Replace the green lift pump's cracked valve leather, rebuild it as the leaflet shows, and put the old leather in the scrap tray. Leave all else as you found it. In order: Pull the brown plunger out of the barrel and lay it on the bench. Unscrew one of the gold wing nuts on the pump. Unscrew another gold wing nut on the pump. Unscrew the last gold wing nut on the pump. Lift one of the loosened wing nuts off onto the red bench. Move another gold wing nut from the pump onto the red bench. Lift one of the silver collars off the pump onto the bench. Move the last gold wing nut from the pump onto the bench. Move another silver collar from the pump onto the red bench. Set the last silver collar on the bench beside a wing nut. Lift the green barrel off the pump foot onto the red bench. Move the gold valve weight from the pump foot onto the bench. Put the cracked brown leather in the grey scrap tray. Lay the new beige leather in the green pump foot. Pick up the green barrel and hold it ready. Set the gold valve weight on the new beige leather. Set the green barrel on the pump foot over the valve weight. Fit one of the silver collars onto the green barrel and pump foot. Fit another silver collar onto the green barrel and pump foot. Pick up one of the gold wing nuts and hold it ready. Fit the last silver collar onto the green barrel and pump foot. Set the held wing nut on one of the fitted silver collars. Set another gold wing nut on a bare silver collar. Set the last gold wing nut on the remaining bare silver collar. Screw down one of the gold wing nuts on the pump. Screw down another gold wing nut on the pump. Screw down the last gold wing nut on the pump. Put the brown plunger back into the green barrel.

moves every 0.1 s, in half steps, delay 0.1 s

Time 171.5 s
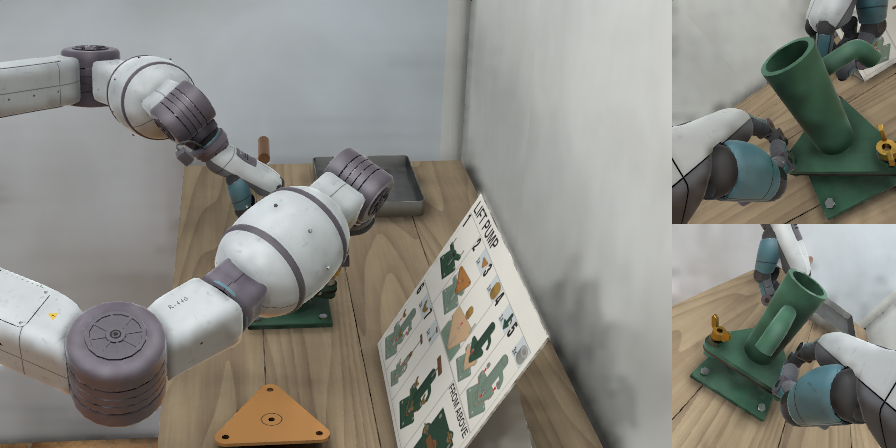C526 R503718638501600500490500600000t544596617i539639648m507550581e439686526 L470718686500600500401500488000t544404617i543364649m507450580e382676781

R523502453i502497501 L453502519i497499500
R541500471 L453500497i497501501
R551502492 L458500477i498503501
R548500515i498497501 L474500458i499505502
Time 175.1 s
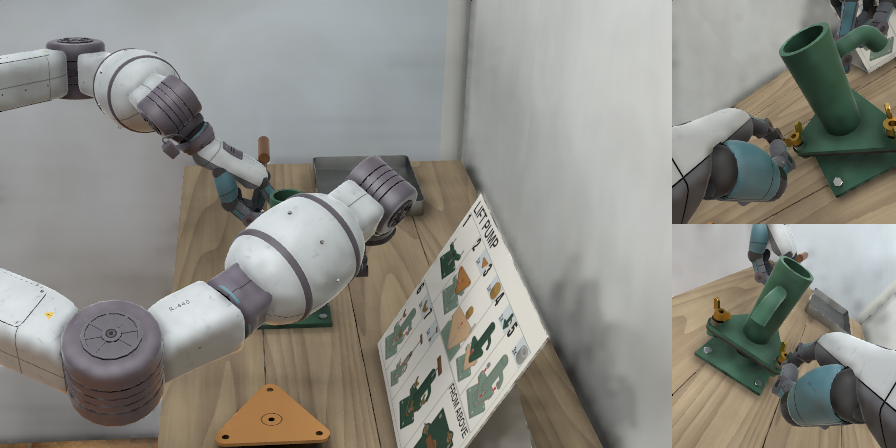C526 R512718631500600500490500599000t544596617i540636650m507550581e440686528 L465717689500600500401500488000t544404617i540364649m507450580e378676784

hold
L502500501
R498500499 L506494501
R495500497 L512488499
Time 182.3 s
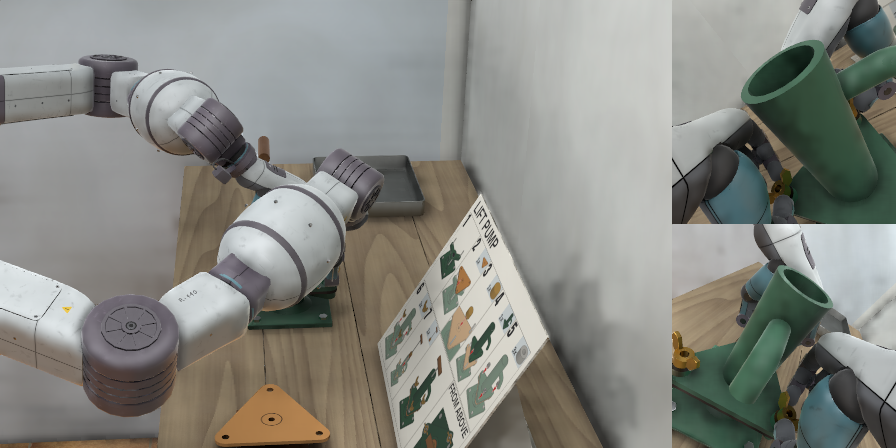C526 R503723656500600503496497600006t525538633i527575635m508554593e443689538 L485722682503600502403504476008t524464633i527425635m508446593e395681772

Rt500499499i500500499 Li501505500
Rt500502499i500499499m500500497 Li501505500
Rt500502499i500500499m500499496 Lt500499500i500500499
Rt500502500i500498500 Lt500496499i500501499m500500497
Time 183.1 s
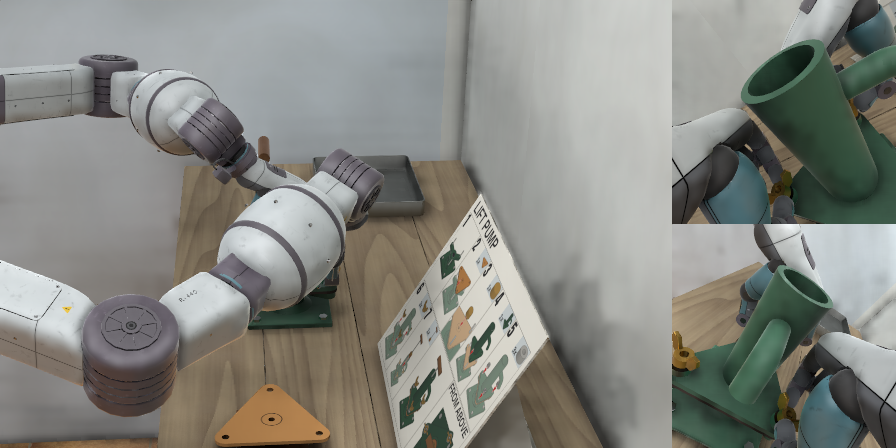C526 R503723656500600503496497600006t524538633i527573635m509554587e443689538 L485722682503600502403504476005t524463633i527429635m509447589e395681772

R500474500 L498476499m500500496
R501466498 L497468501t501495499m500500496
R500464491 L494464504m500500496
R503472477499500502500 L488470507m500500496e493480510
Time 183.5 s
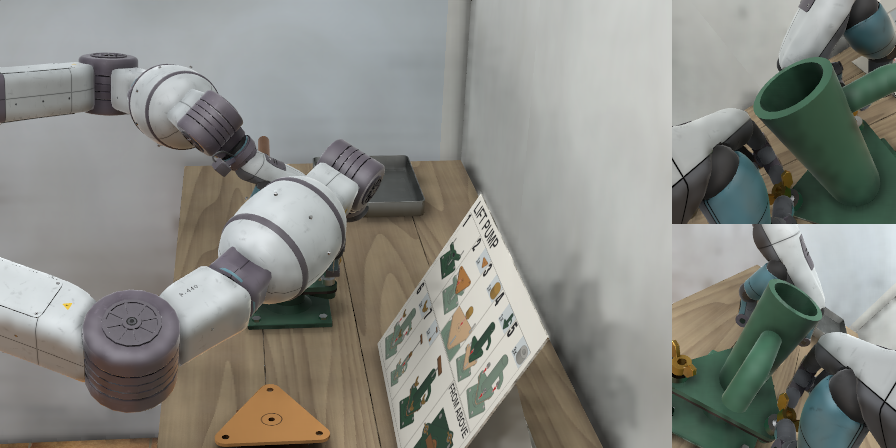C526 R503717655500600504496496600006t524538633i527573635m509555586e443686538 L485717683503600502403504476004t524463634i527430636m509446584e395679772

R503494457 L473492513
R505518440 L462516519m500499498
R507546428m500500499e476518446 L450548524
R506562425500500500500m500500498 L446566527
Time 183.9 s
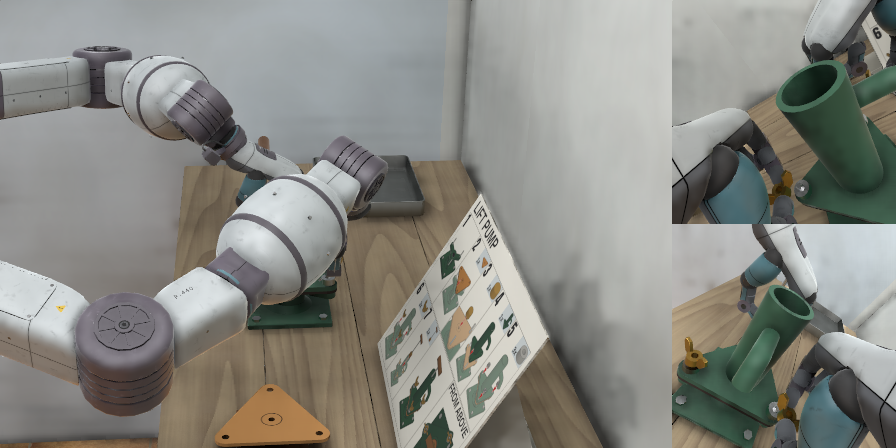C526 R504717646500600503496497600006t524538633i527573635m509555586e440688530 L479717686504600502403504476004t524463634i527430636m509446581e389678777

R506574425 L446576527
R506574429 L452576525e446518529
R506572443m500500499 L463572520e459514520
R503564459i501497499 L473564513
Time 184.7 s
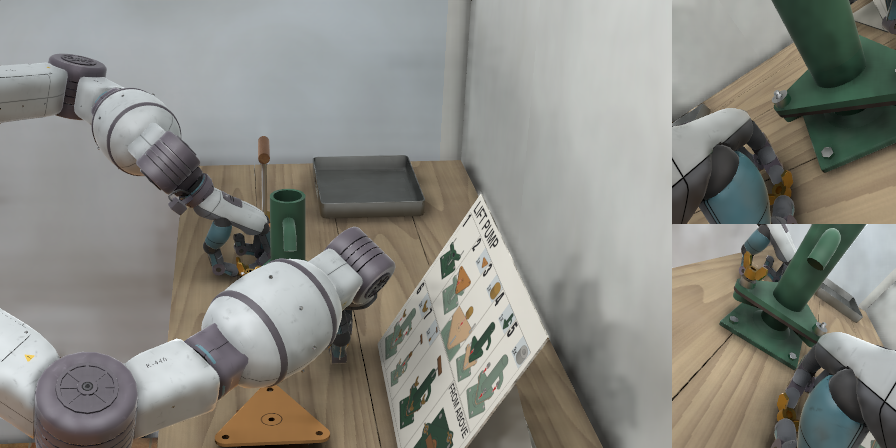C526 R506742626499600504496496600005t524538633i527573635m509555583e432699519 L466742692503600501403503476004t524463633i527430635m509445580e376686783

hold
Rm500501499
Rt501504499i500496498m500501498
hold
Rt500503499i500497499 Lt500497499i500503499m500499499
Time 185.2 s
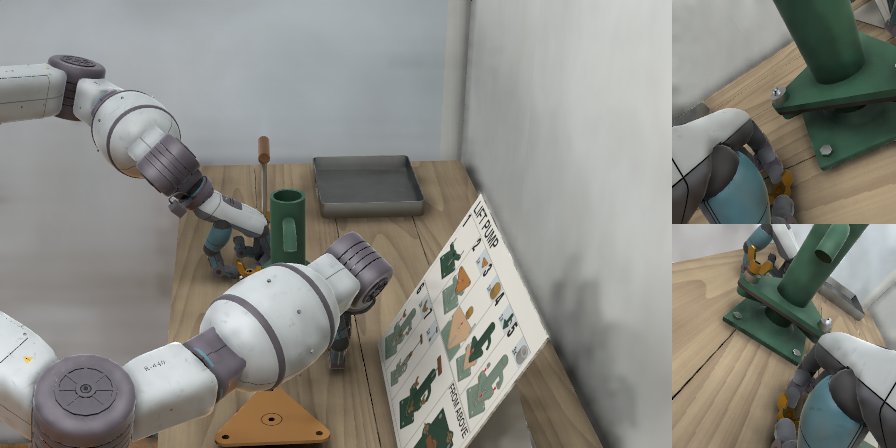C526 R506743626500600503496497600005t524538633i527572635m509556581e432699519 L466742692503600501403504476005t524462633i527429635m509445580e376686783

R502502501t500501500i500499500m500500501 L500508500t500499500i500501500m500499500
Rt500499500i501500500 L500504500t500501500i500499500m500501500
Ri500501500 L500502500m500501501
R502500501t500499500i500501500 L500500500t500501500i500499500
R500492500t500498500i500502500 L500494500t500502500i500499500
R497480501t500496500i500504500e503486495 L503484499500502500500t500504500i499497500
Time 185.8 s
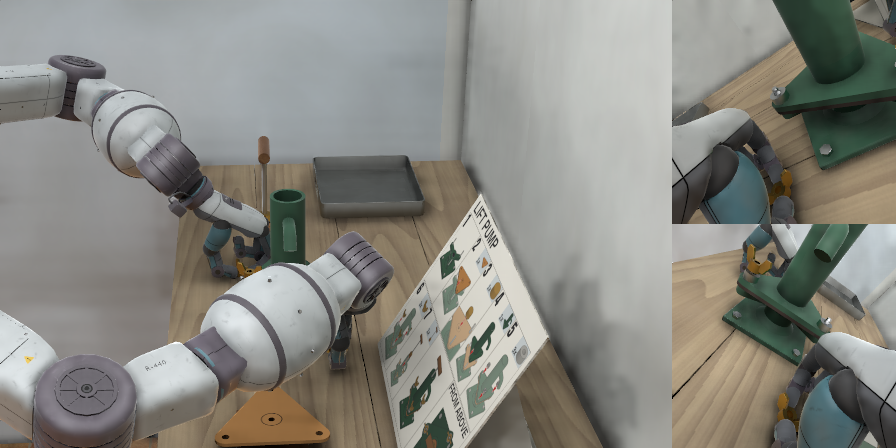C526 R506743626500600503496497600008t524537633i527574635m509556582e432699519 L465742692503600501403503476007t524464633i527428635m509446581e376686783

R489464499t500493500i499509500m500499503e501480489 L509466500501506498500t500507500i499490500m500500503
R476452499t500496500m500499506e498478481 L518454500500510500500i498489500m500500507
R454444497501498498500t500500501m500500507e489480468 L533448496500516500500t500502500i499492500m500500508
R435440497501496498500m500500507e483480458 L548446493500524500500t500498500m500500507
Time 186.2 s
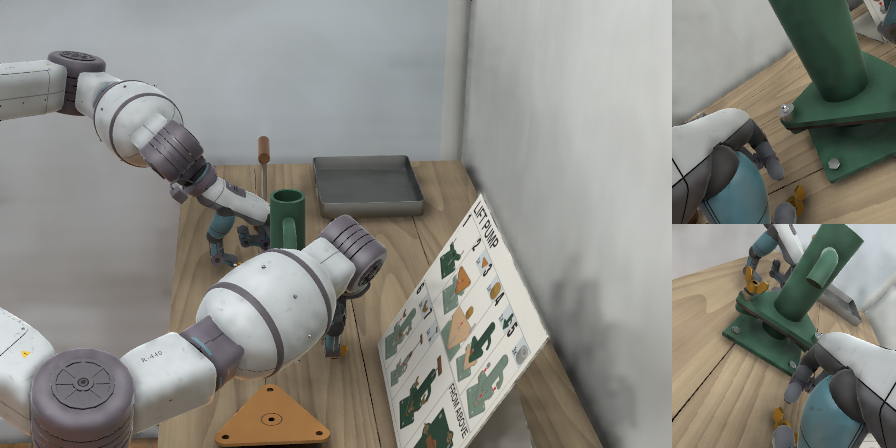C526 R501734626500600503495497600017t524531633i526582635m509555587e431695515 L469734692503600501402504483019t524471633i526417635m509446587e377682783

R419438493501496498500t500502500m500500505e476480450 L556442486500530500500t500497500m500500505
R409442495501496498500e475480452 L556446477500534500500t500497500m500500504
R412448510501494498500 L552454468498534499500
R423454529501494498500m500500501 L544464461498532499500
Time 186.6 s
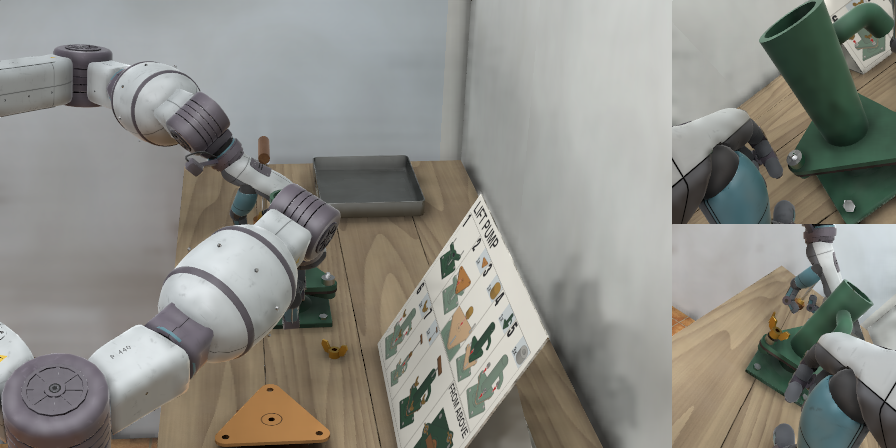C526 R483721625503600503492497600016t524533633i526583635m509555592e427690506 L481722687504600501400503506016t524467633i526417635m509446592e383678781

R441466556501494498500 L533484469500524500500
R459474578501496498500 L522502478500516500500e519496489
R473484594501496498500 L511520487498508499500
R479490597501496498500e540494567 L504526496
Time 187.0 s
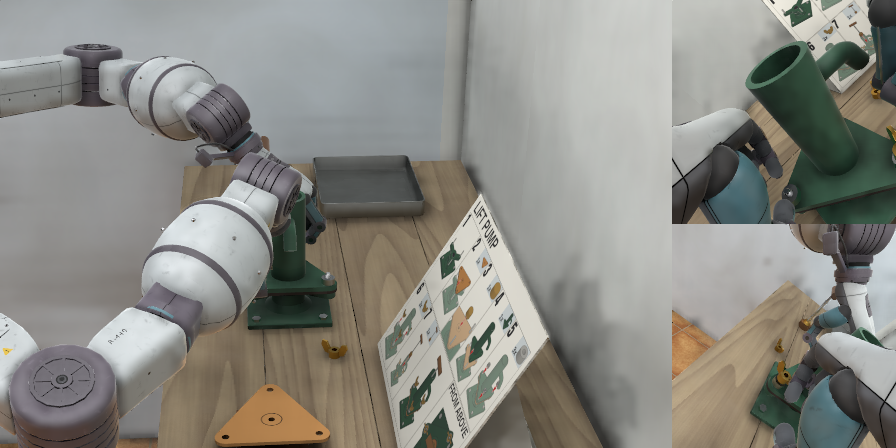C526 R474716640505600504489497599015t524533633i526583635m509554593e431689513 L486721682503600500402503519015t524467633i526417635m509446593e387677778

R485506580501496498500 L498524499
R492514556 L498514499
R497528530 L498506499500500500500
R498530513
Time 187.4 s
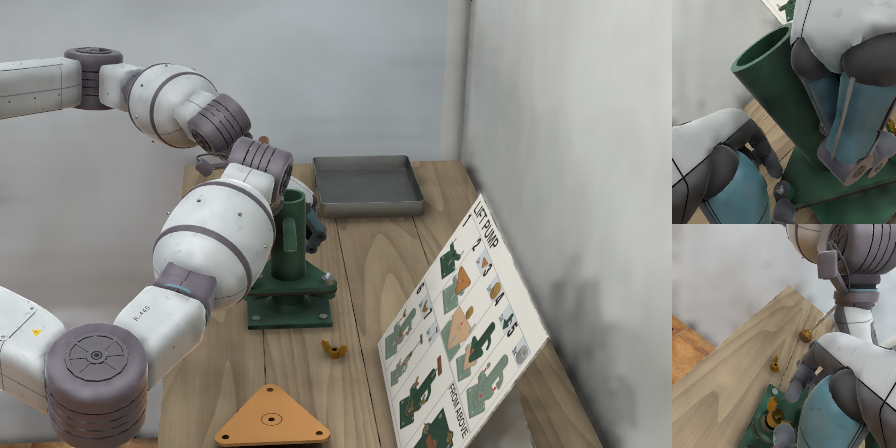C526 R471719653506600504487497599015t524533633i526583635m509554593e436691523 L486725682504600500402504520015t524467633i526417635m509446593e387679778

R499524502
R500514500 L500500500
hold
hold
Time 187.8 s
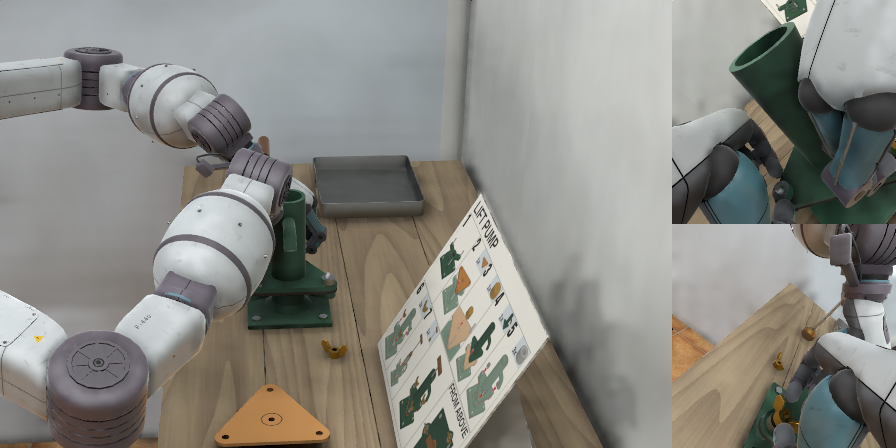C526 R471722653506600504487497599015t524533633i526583635m509554593e435693523 L486725682504600500402504520015t524467633i526417635m509446593e387679778

R500500500
hold
R500502500t500501500i499499500 Li500501500
R501504498498498499500t500504500i500495500 L500502500t500496500i500505500
R500506496 L501504498
R501506498501498498500t500504500i500495500 L501504498499500502500t500496500i500505500
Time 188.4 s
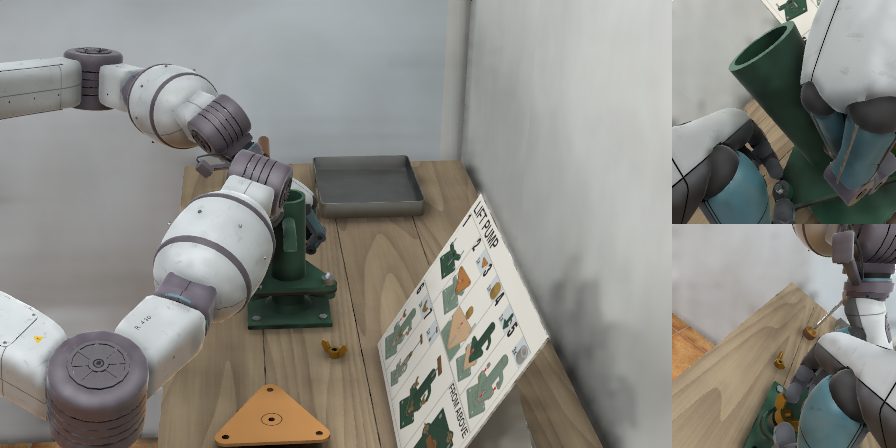C526 R471723653506600504486497599011t524536633i526579635m509554593e435693523 L486725682504600500402504520011t524464633i526420635m509446593e387679778

Ri500495500 Li500504500
R500502500500500500500 Lt500503500i500504501
Rt500502500i500495500 Li500504501
Rt500503500i500498500 L499502502i500504501
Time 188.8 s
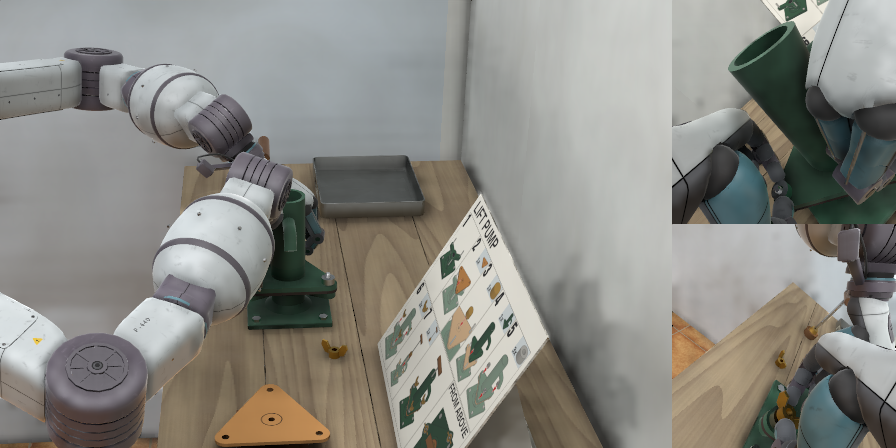C526 R471723653507600504486497599006t524538633i527575635m509554593e435693522 L486725682503600499402503520009t524465633i527425635m509446593e387679778

Rt500499500i500499500 Li500505500
Rt500501499i500498499m500500498 L500502500i500505500
Rt501502498i501497498m500499496 L500502500t500499500i500501500
Lt500496499i500502498m500500497
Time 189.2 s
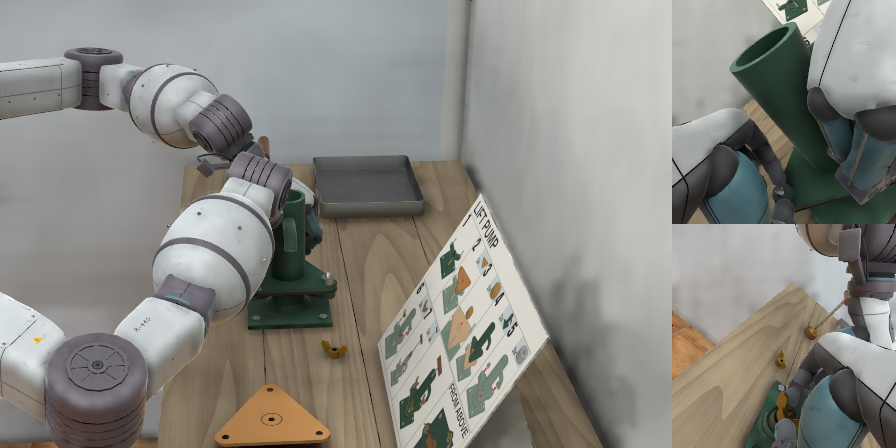C526 R471723653507600504486497599005t524539632i527574635m509554590e435693522 L486725682503600499402503520009t524466633i527428635m509446593e387679778

Rt501504499i501496498m500500496 Lm500501496
Ri500496499m500500496 Lt501496499i501504499
Rm500500496 Lm500500496
R500498500m500500496 L500500500t500498499m500500496
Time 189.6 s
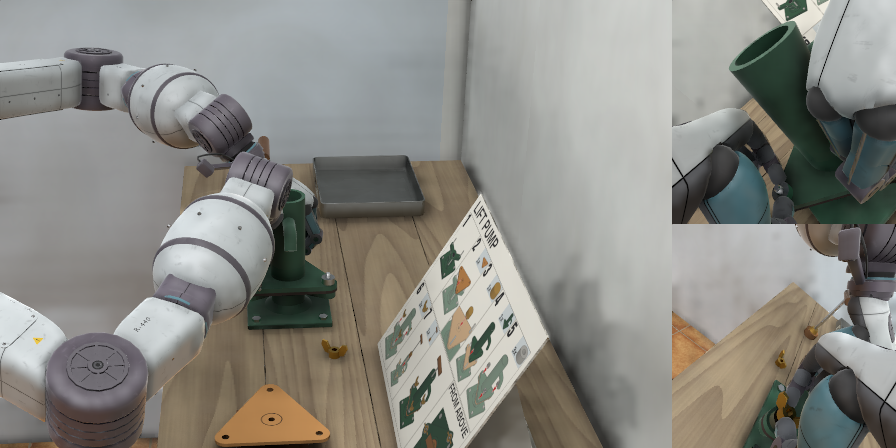C526 R471723653507600504486497599004t524540633i527573635m509554586e435693522 L486725682503600499402503520006t525464633i527428635m509447588e387679778

R500494500m500500496 L500496500m500500496
R500486500m500500496 L500488500m500500496
R500476500 L500476500
R498468499m500501498 L500466500m500500497
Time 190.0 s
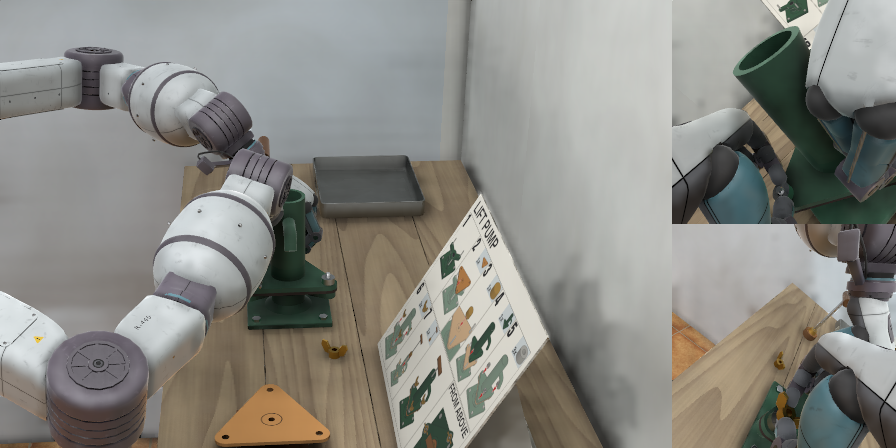C526 R471720653507600504486497599004t524540633i527573635m509554581e436692523 L486723682503600499402503520006t524463633i527428636m509446583e387678778

R496468494e504478496 L500458500m500499497
R494478486 L501458503
R487500471 L502474510
R478526460 L502498519
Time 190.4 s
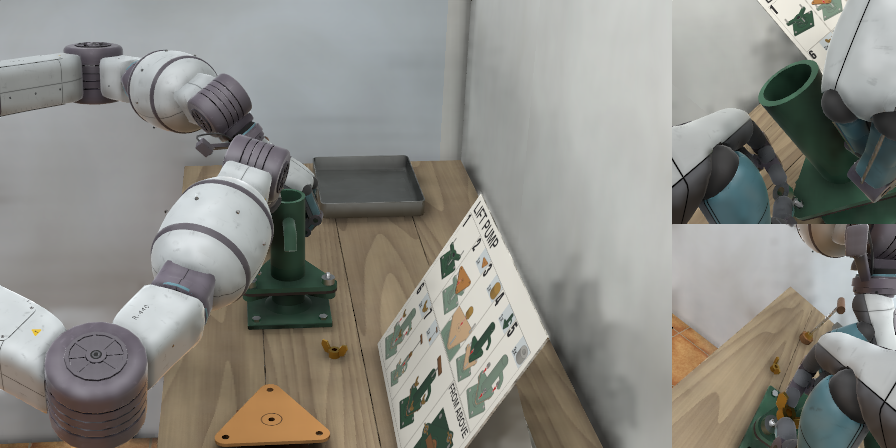C526 R470716650507600504486497599004t524540633i527573635m509555580e435689520 L486715683503600499402503520007t524463633i527428636m509445580e387676778

R471550446 L503532530e477502515
R469564437 L504558542
R468570435 L504576551
R469568440e448522438 L503580548
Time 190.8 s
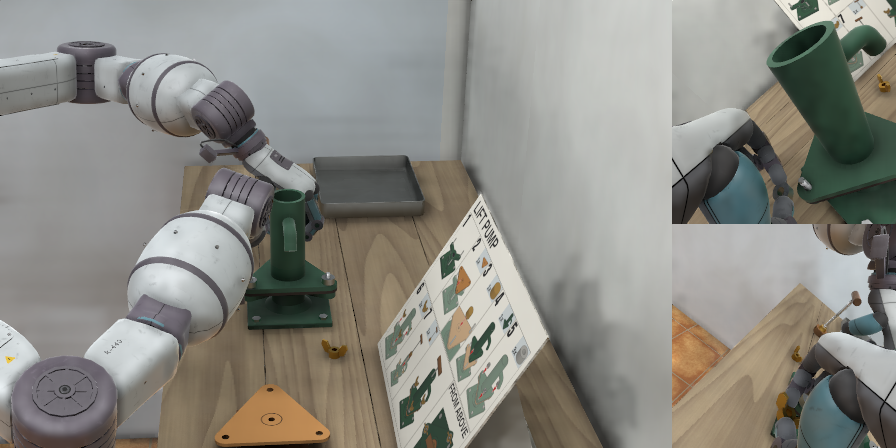C526 R464728638507600504486497599004t524540633i527573635m509555580e426695507 L487725691503600499402503520007t524463633i527428636m509445580e382678781

R475564452e457516452 L502576541
R481558466 L502568528
R489550481 L501552516
R496538491 L499538506
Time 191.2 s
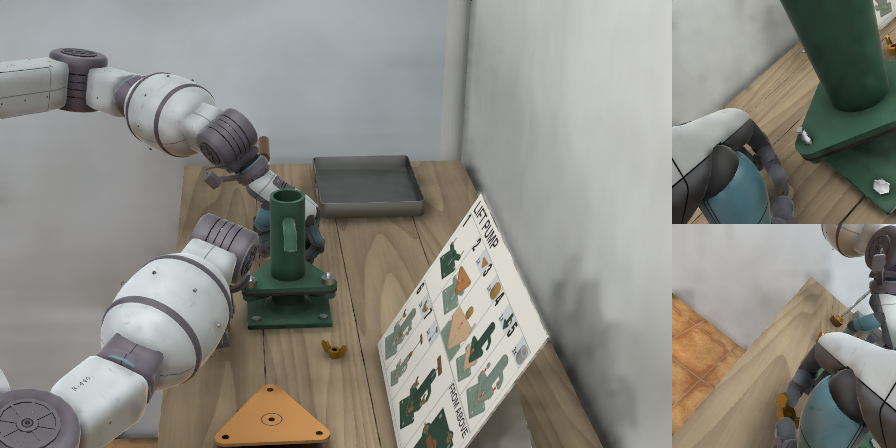C526 R459741630507600504486497599004t524540633i527573635m509555580e418699499 L487739697503600499402503520007t524463633i527428636m509445580e377682783

R501524498 L499524502
R500514500 L500514500
L500510500
L500510500500500500500
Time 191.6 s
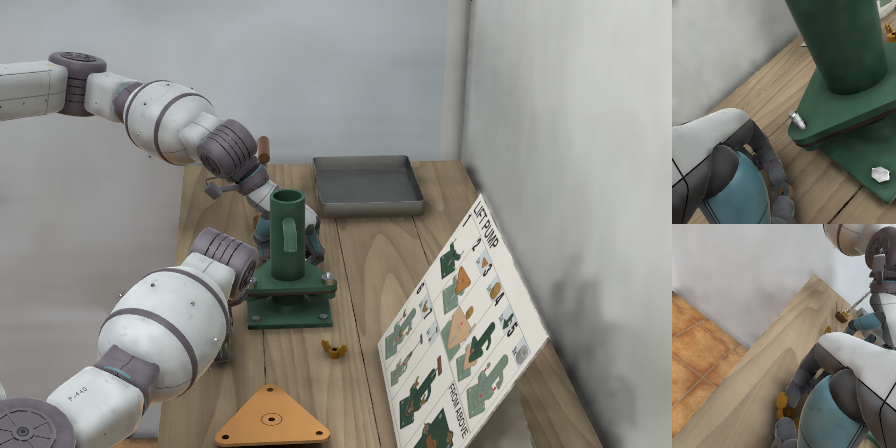C526 R459743630507600504486497599004t524539633i527573635m509555580e417701499 L487742697503600499402504520006t524463633i527428635m509445580e377684783

hold
hold
Rt500501500i500498500 L500506500t500499499i500502499
R500504500t501500500i500499500 L500504500t500500501i500501500
Rt500499500i500501500 L500502500t500501500i500499500
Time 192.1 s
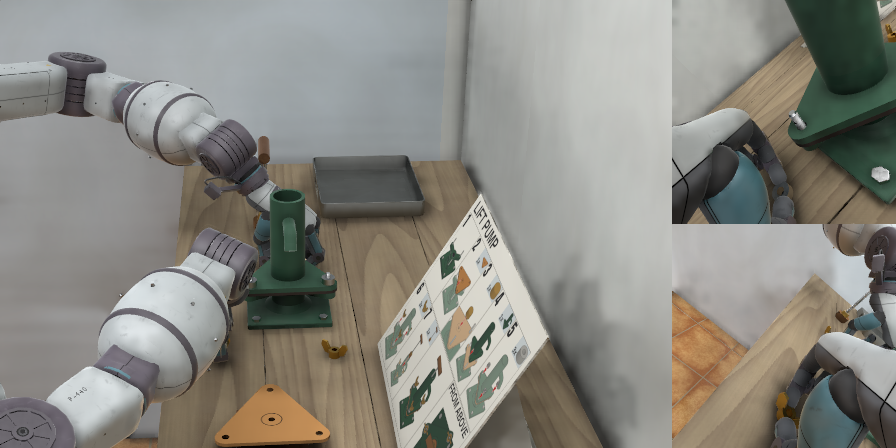C526 R459743630507600504486497599005t524539633i527573635m509555580e418701499 L487742697504600499402504520007t524464633i527427635m509445580e377684783

R501502498
R501494498t500499500i500502500 L500494500t500502500i500499500
R503484499t500498500i500502500 L498482499500502500500t500502500i500499500e502486501
R510470498t500494501i499506500m500500501 L488464496500508500500t500506500i499495500m500500501e494476508
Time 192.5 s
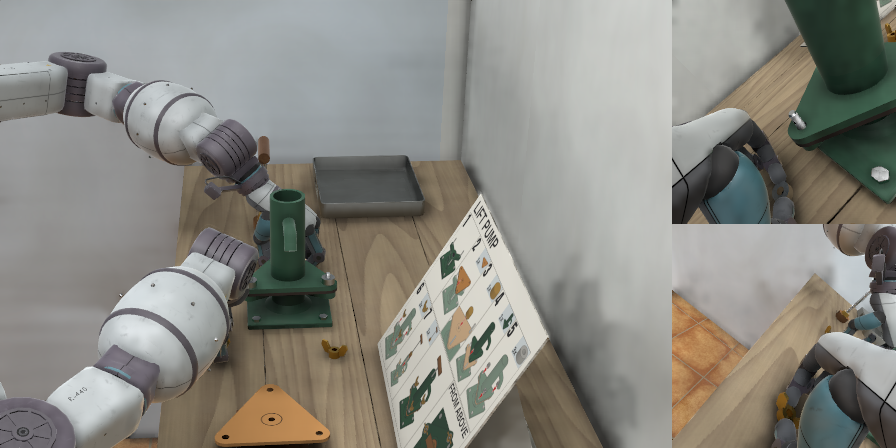C526 R459743629506600504486497599007t524538633i527574635m509555580e418700499 L487741697503600499402503520009t524465633i527426635m509445580e377683783

R521460493t500493500i499508500m500499506 L476450495501514498500i499490500m500501506
R544460484500502500500t500496500m500500507 L459440493503522499500t500502500i499492500m500500507
R565462477499502502500t501500500m500500508 L449434490503528499500t500499500m500500508
R582470469498502504500t500502500m500500507e519476512 L442434487501534498500t500497500m500500507
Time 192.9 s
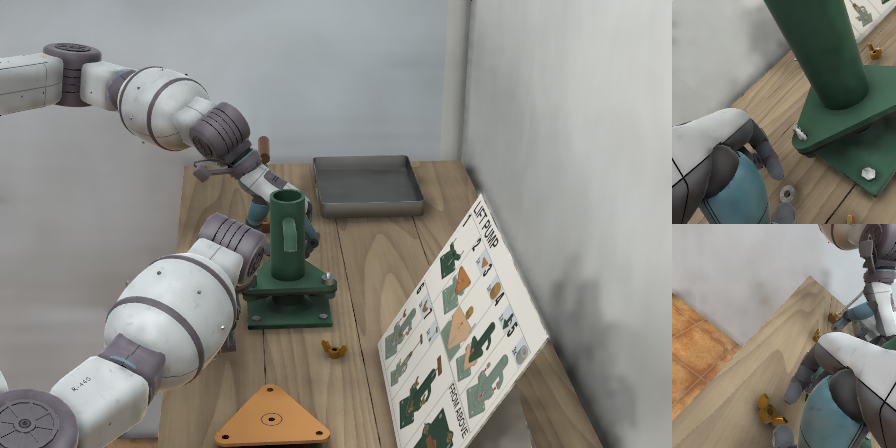C526 R468734626506600504487497599016t524532633i526582635m509555587e420697500 L479729696505600500406504534018t524470633i526417635m509446587e372677786

R596474465499504502500e520476514 L438438481501538498500t500497500m500500505
R600476465499504502500i500501501m500500503e522482520 L443448467501538498500
R595476471499504502500e525486526 L448460452503538499500
R583478490499504502500e531486536 L457476434503540499500
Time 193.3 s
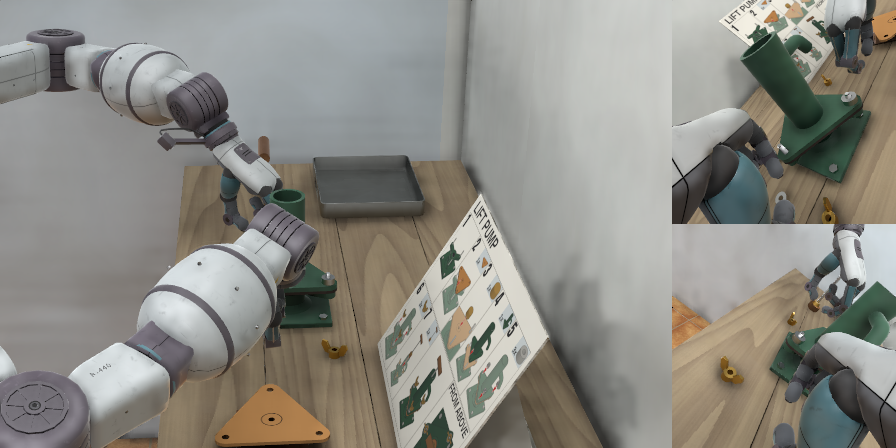C526 R485729620504600504489497599015t524533633i526583635m509554592e425693504 L468718691507600500417506555015t524467633i526417635m509446592e367672789

R570478517499504502500e536486545 L467490419503540499500
R551478550499504502500e542486559 L475498412503538499500
R533478577499504502500e544488569 L482500411501538498500
R521476597e545488576 L500500415501538498500
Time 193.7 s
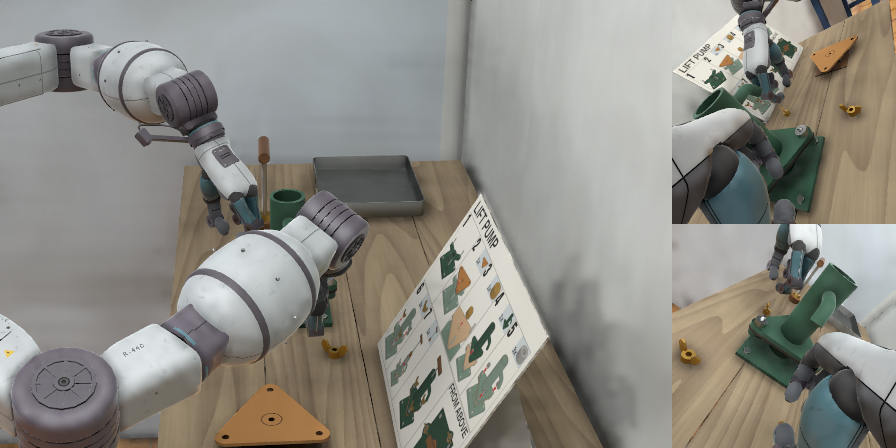C526 R498725626502600504492496600015t524534633i526583636m509554592e433690516 L462716674509600501435505576015t524467633i526417635m509446592e376673785

R516478604500504500500e545488580 L518502419501538498500
R515482601499504502500e539488579 L538504427503536499500
R515490592e532490574 L549508437503532499500
R511500572500502500500 L545516451501526498500
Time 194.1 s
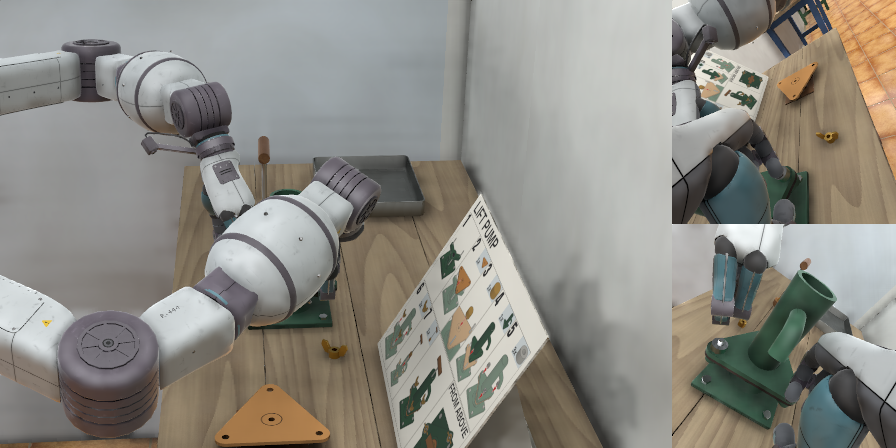C526 R502720646500600503494497600015t524534633i526583636m509554592e441687533 L467717658510599500458504591015t524467633i526417635m509446592e393676774

R506514550 L530526466498518499500
R503524526 L515530483498510499500
R500528509 L504530493
R499524502 L500524500501500498500
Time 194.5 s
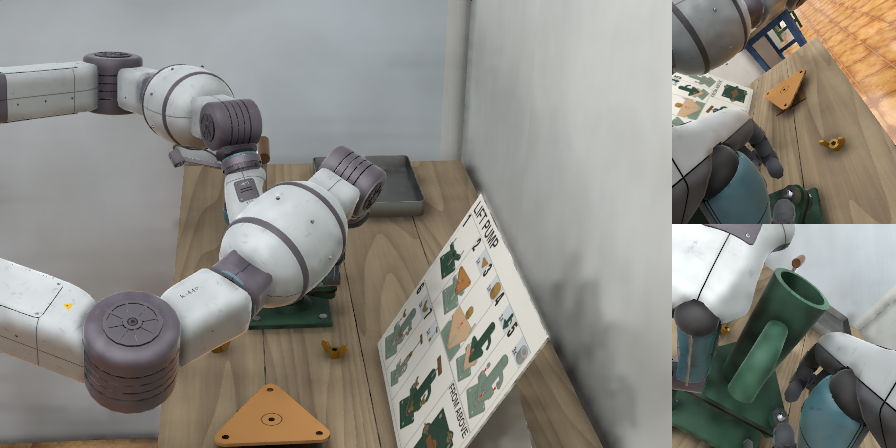C526 R503724655500600503495497600015t524534633i526583636m509554592e443689539 L472723652511599499469504595015t524467633i526417635m509446592e398680770

R500514500 L500514500
R500506500 L500506500e499494502
hold
hold
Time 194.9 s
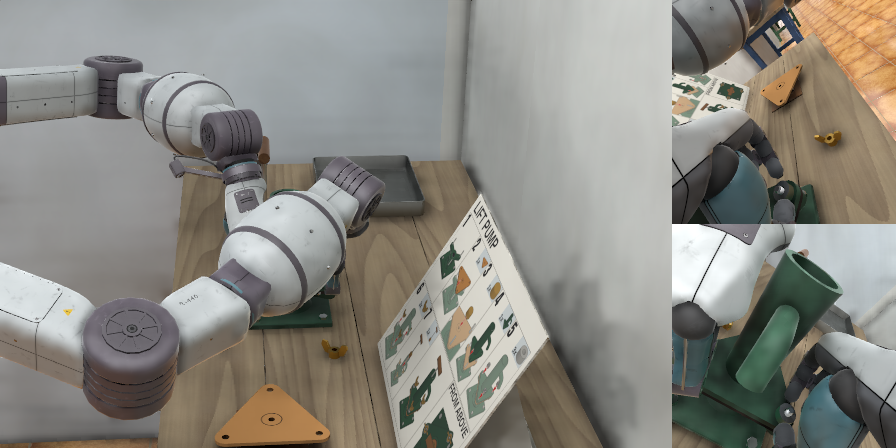C526 R503726656500600503495497600015t524534633i526583636m509554592e443690539 L473725652511599499469504595015t524467633i526417635m509446592e398680770

hold
R500502500502502501500t500501501i500498500 L501502498i500502500
R500504500t500505500i500495500 L503504499t500496500i500505500
Ri500495500
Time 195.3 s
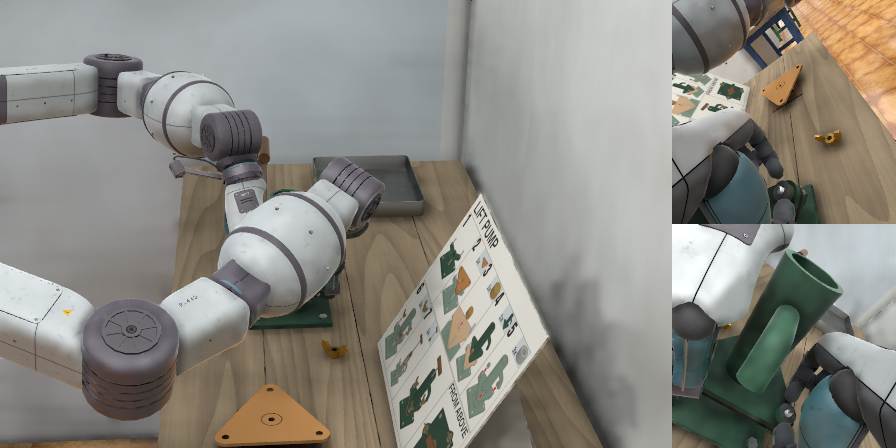C526 R503726656500600504496496600013t524535633i526582635m509554592e442691538 L473725652511599499469504595013t524466633i526419635m509446592e398680770

Ri500495500 L501502498t500496500i500505500
Rt500498500i500495500 Lt500502500i501505500
R499502502i500495500 L501500498i500505500
Ri500499500 Li500505500
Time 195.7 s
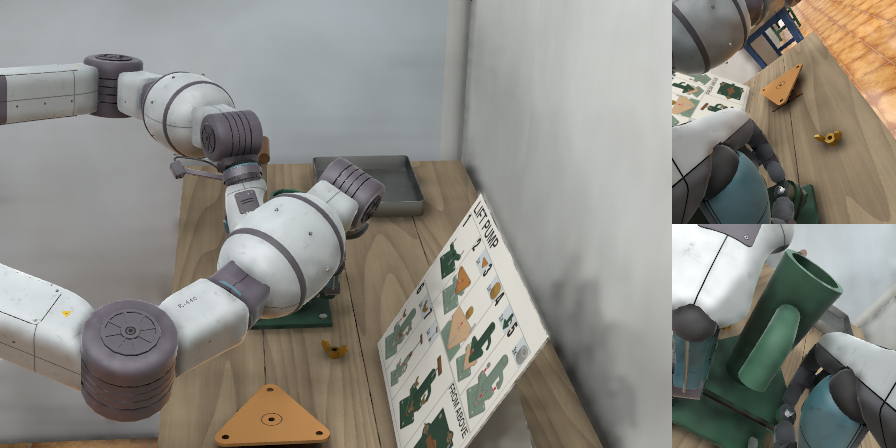C526 R503726656500600504496496600010t524535634i526576635m509554592e442691538 L473725651511599499469504595010t524465633i527425635m509446592e398680770

R500500500t501503499m500500499 Li500501500
Ri501498499m500499496 L500498500t500498500i500501499m500500499
Rt500504499i500498499 Lt501496499i501502498m500501496
Rt500504499i500496499m500500496
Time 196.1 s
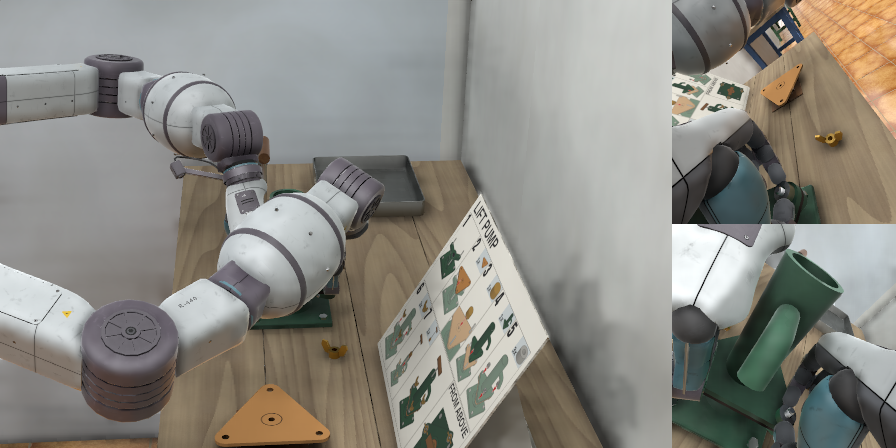C526 R503726655500600504496496600008t524536633i527575635m509554589e442691538 L473725651511599499469504595008t524465633i527427635m509446591e398680770

Rt500504499i500496499m500500496 Lt500496499i500504499m500500496
Rm500500496 Li500504499m500500496
Rm500500496 Lt500496499m500500496
R500498500m500500496 Lm500500496
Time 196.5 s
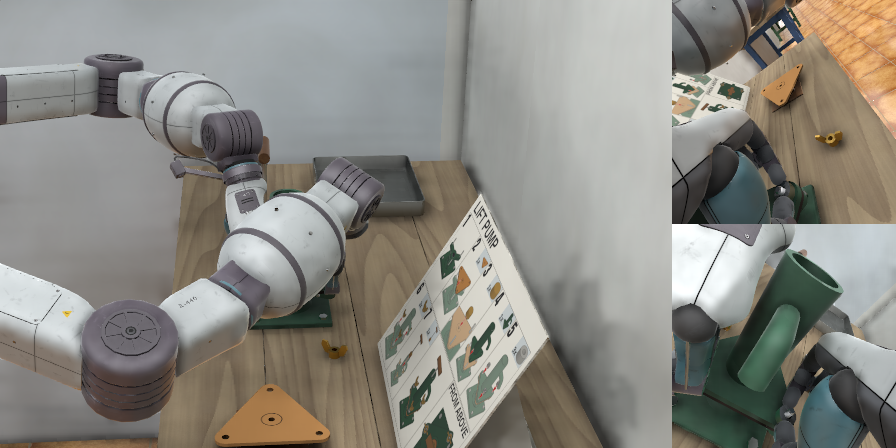C526 R503726656500600504496496600008t524536634i527574635m509554585e442691538 L473725651511599499469504595006t524464633i527427635m509446586e398680770

R500492500t501504498m500500496 L500494500m500500496
R500486500 L500486500m500500496
R500474500m500501498 L500474500
R500464500 L500466500m500499498
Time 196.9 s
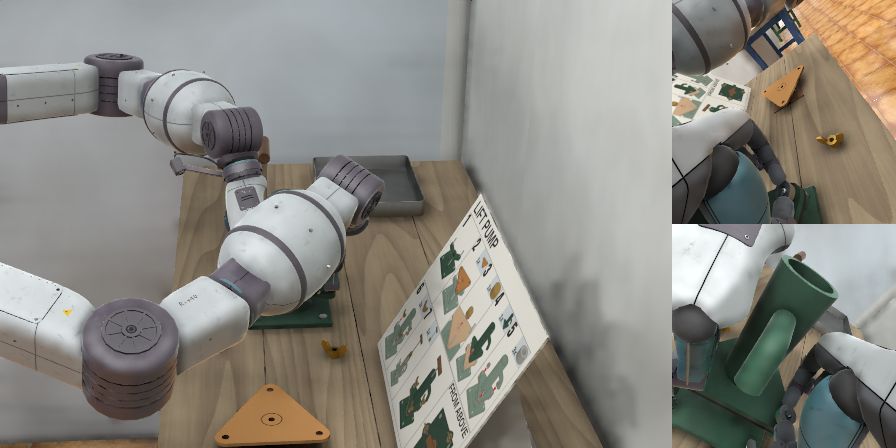C526 R503723656500600504496496600008t524537633i527574635m509554580e443690538 L473721651511599499469504595006t524464633i527427635m509446581e398679770

R501456498e505474498 L500458500
R502458492e504474496 L496460500
R504476475e499484484 L487476500
R505496458 L475502501
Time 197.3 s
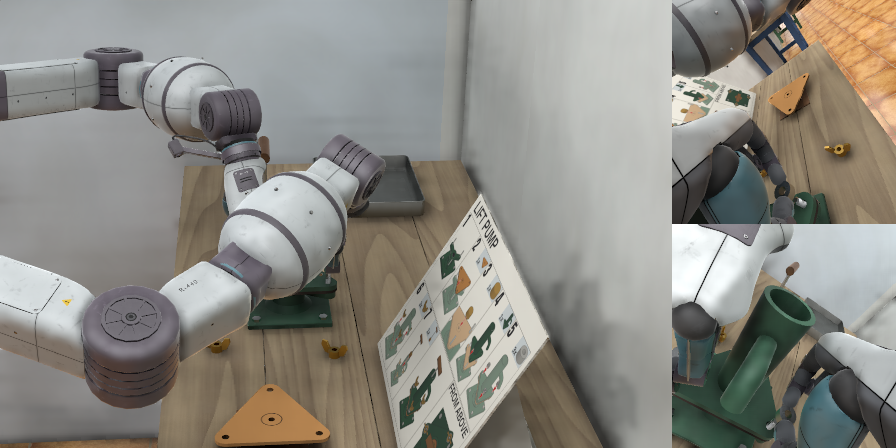C526 R504716654500600504496496600008t524537633i527574635m509555580e443685537 L472714651512599499469504595007t524463633i527427635m509445580e398676770

R506524434 L461534503
R503542421 L447558503
R489554419 L440572504e462524523
R472556426 L442576505e462524523
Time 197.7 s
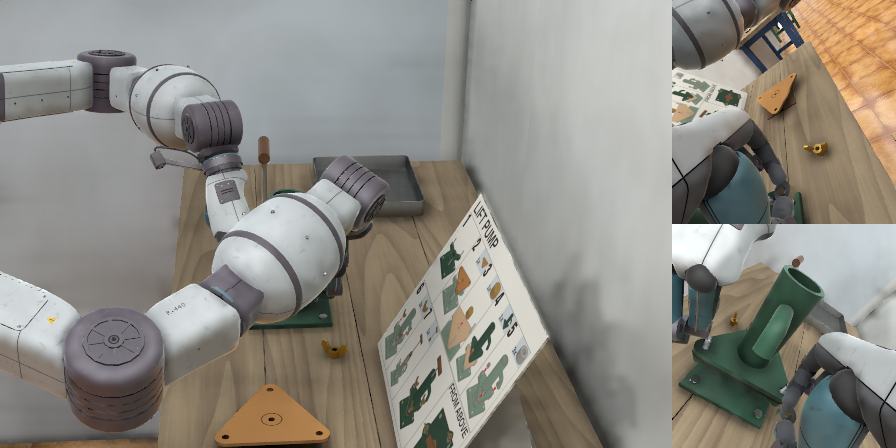C526 R504723639500600504496496600008t524537633i527574635m509555580e438690526 L462725652511599499468504595007t524463633i527427635m509445580e392680774

R451556436 L451572505e467524517
R437558447499500502500 L462568504e474526512
R442554460 L479552501
R454556471e466520456 L491540500
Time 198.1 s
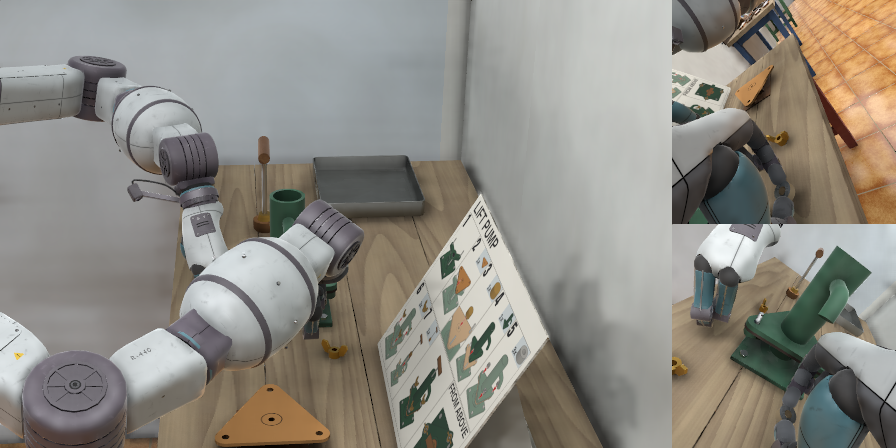C526 R492735627500600504496496600008t524537633i527574635m509555580e428696512 L454739653511599499468504595007t524463633i527427635m509445580e387685777

R473546482 L499524502
R487538491 L502516501
R495526497
R499518502
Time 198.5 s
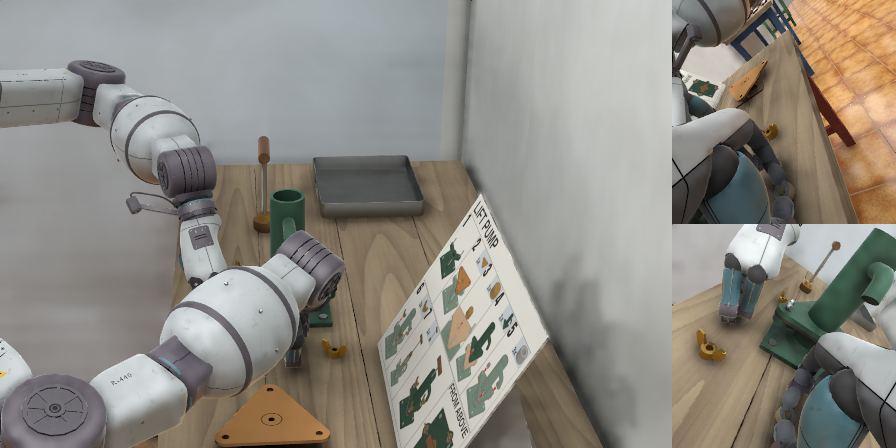C526 R488743625500600504496496600008t524537633i527574635m509555580e425699508 L454742653511599499468504595006t524463633i527427635m509445580e386686777

hold
R502506501
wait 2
R502504501t500502500i500498499 L500504500t500498500i500502500
Rt499500500i500499500 L500502500t500501500i500501500
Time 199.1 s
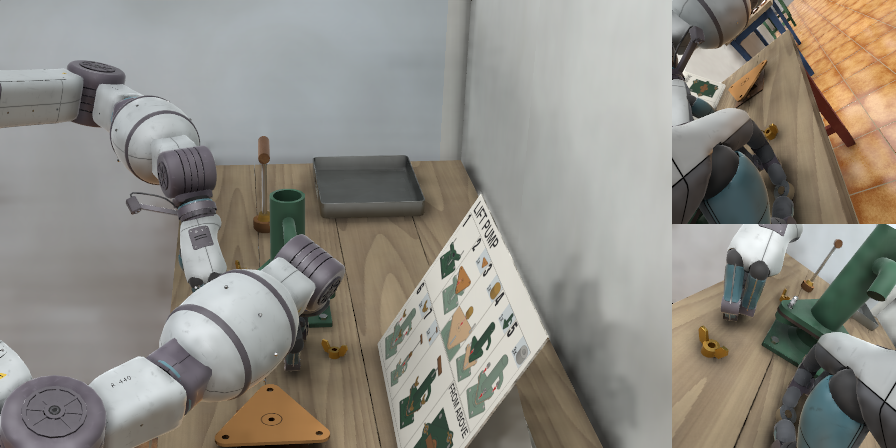C526 R488743625499600504496496600008t524537633i527574635m509555580e425699508 L454742653511599499468504595006t524463633i527427635m509445580e386686777

R502502501t500499500i500501500 Li500499500
L502502501
R500496500t500498500i500501500 L502494501t500501500i500498500
R501486498t500498500i500501500 L502482501500498500500t500502500
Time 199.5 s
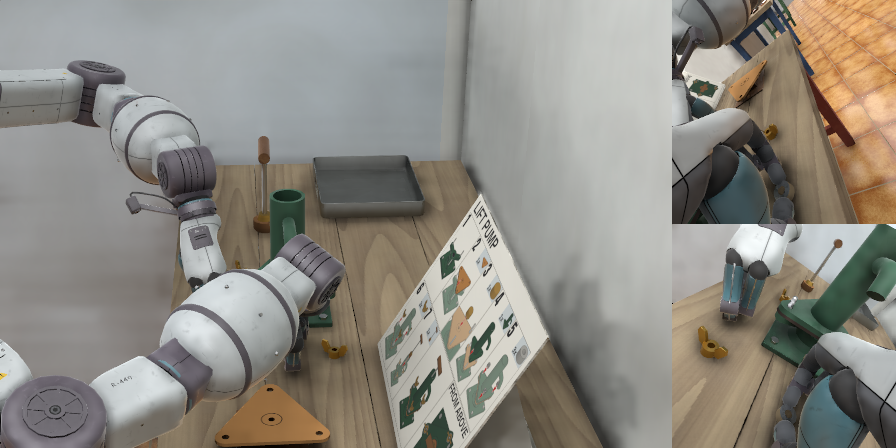C526 R488743625499600504496496600009t524536632i527576635m509555580e425699508 L454742653511599499469504595008t524464633i527426635m509445580e386686777

R502470496500504500500t500494501i499506500m500500501 L505464498499494502500t500505500i499494500m500500501
R502456492500508500500t500496500i499508500m500499506 L513450497499488502500i499491500m500501506
R504444484500512500500t500498500i499506500m500500507 L521438495499478502500t500502500i499493500m500500507e516474495
R507438477500518500500t500502500m500500508 L529430492499470502500t500499500m500500508e522470491
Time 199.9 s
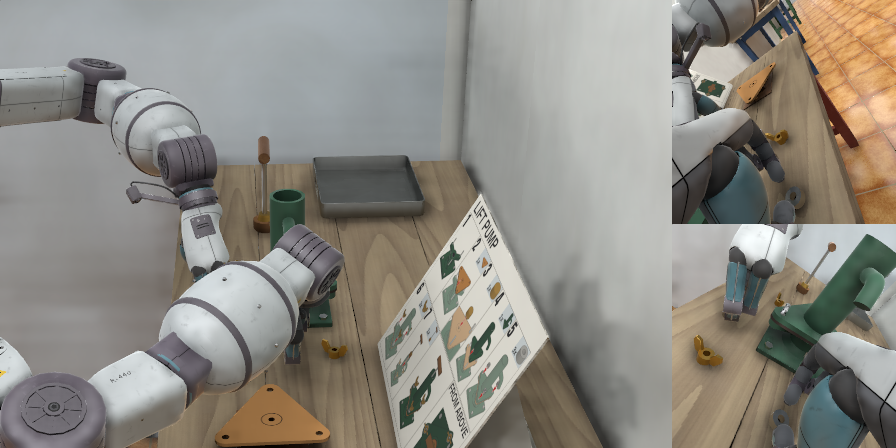C526 R489737624500600503499496600017t524531633i526582635m509554584e425696506 L455734653510599499463504593016t524469633i526419635m509446583e388683776

R506436474500522500500m500500507 L532426489499466502500t501498500m500500507e529470487
R506444474500522500500 L534428490498464504500
R505458480500518500500t500501500m500500503e491474478 L536428491498462504500m500500503
R505472485500512500500e493478483 L538426492499462502500t500499500
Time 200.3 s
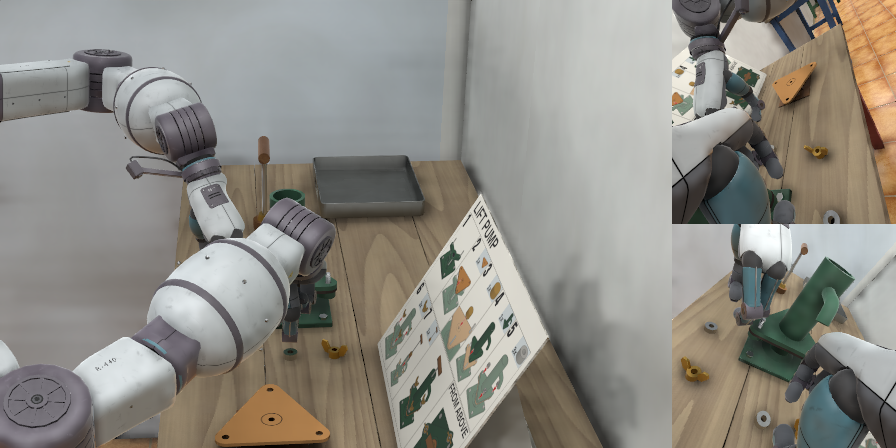C526 R490724618500600503514497599016t524533633i526583635m509554592e423690501 L462719651508600500441504580016t524468633i526417635m509446591e394677773

R501486494 L536428491499462502500
L538430492499462502500m500500501
L538430495498462504500
L538432501498462504500e537460471
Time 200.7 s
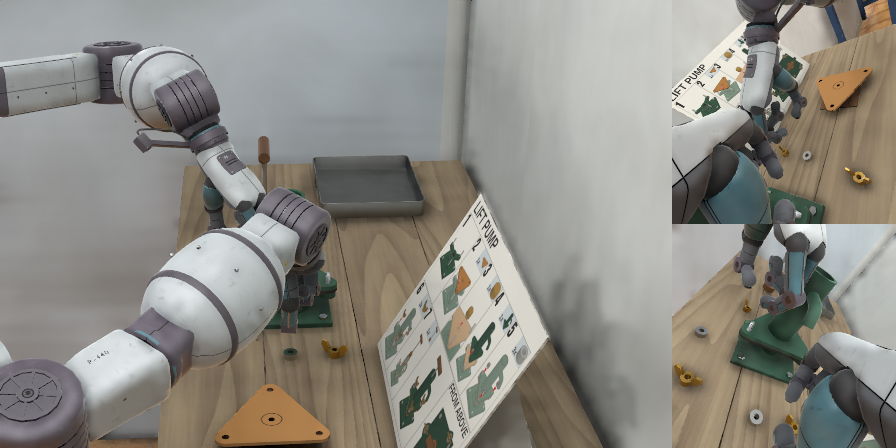C526 R491722617500600503518497598016t524533633i526583635m509554592e423688500 L470702649505600501419503558015t524467633i526417635m509446593e402671767

L538436512499462502500e526458479
L539444526501462503500
L542450541499462502500
L543460548499464502500
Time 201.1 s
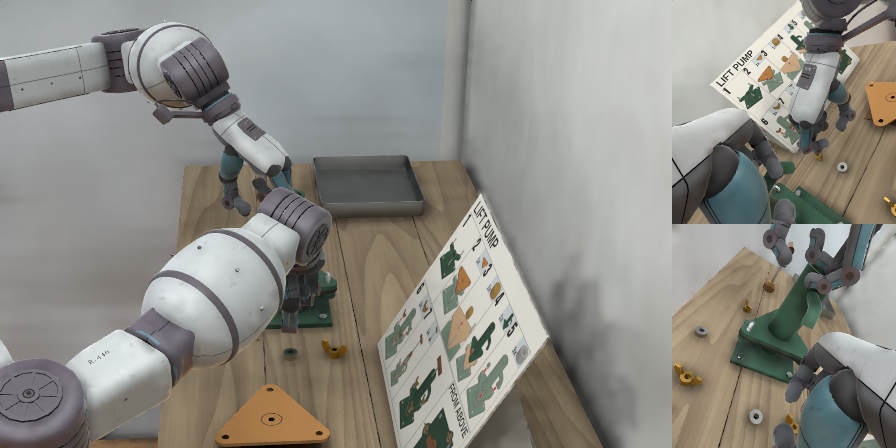C526 R491721617500600503518497598016t524533633i526583635m509554592e423688500 L477691653502600501407502537015t524467633i526417635m509446593e406664764

L540464549499466502500
L534468544501470503500
L526476533501478503500
L516482521500486500500
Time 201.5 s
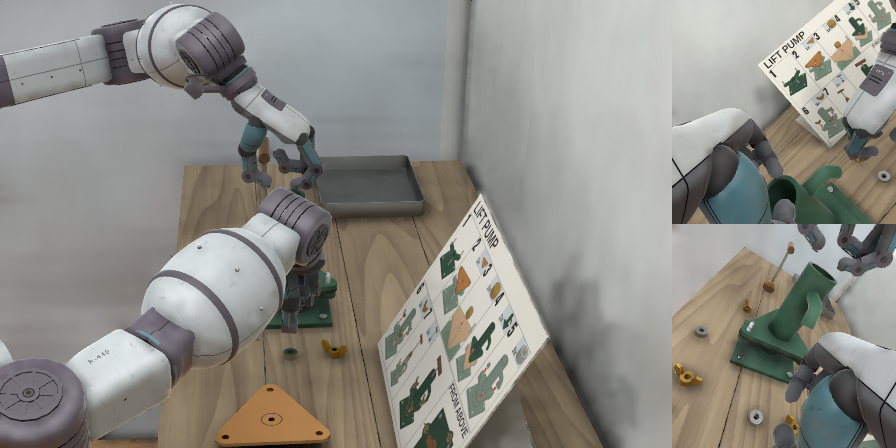C526 R491722617500600503518497598016t524533633i526583635m509554592e423688500 L485684662500600500401500514015t524467633i526417635m509446593e407660764

L508492511501492498500
hold
hold
hold
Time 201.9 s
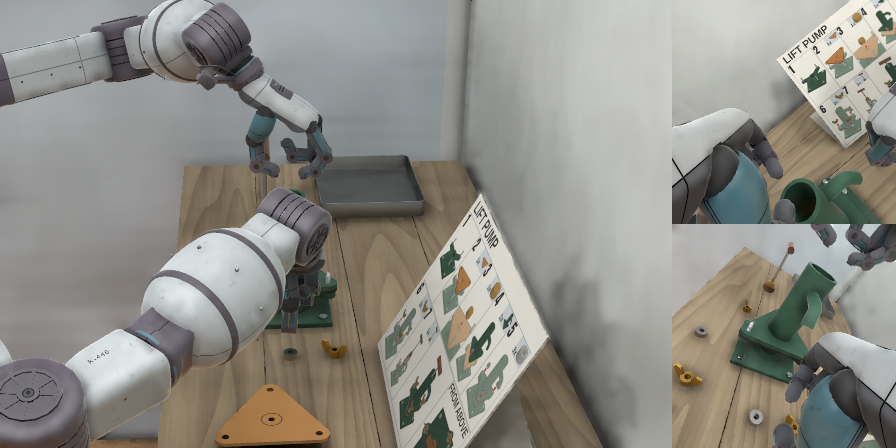C526 R491722617500600503518497598016t524533633i526583635m509554592e423688500 L487682665500600500400500509015t524467633i526417635m509446593e407660764

L500500500
Lt500501502i500498503m500500501
Lt500508510i500489512m499498514
Lt501521518i501471519m498488538
Lt501534518i505461515m499453556
